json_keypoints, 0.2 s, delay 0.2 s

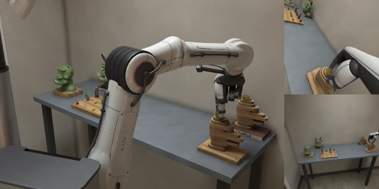R 617 -230 1031, 0 0 -100, 99 17 0, 10, tips 19 44 176, 24 90 178, 9 62 95, -14 58 84, -30 58 76. Base. Camera -526 -307 1513, 89 30 -35, 32 -95 -1
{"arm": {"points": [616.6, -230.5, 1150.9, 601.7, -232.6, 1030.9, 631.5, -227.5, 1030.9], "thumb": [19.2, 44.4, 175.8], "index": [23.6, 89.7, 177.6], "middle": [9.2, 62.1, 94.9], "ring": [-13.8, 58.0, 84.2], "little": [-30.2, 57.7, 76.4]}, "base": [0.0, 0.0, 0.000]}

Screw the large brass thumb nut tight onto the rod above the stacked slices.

{"arm": {"points": [616.4, -229.0, 1151.2, 606.4, -229.3, 1031.2, 626.4, -229.6, 1031.2], "thumb": [25.2, 73.4, 165.8], "index": [26.9, 62.2, 167.5], "middle": [9.3, 63.1, 89.3], "ring": [-14.7, 60.5, 79.7], "little": [-30.5, 59.3, 72.4]}}
